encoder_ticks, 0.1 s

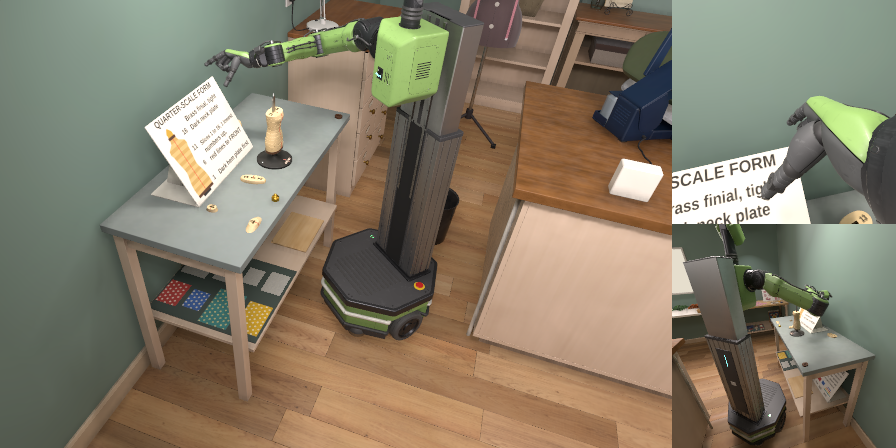R joints -4 66 124 -71 122, 534 -450 1068, 79 -1 -61, 24 -92 32, 72, tips 15 -13 123, 15 105 124, 7 43 74, -10 40 66. Torso joints 701. Base. Camera 1087 1218 1811, -43 -64 -64, -86 51 6
2006,2802,3456,1238,3441,72,15,-13,123,15,105,124,7,43,74,-10,40,66,701,0,0,2048

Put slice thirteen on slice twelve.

2024,2779,3464,1119,3460,72,15,-13,123,15,105,125,7,43,74,-10,41,66,701,0,0,2048
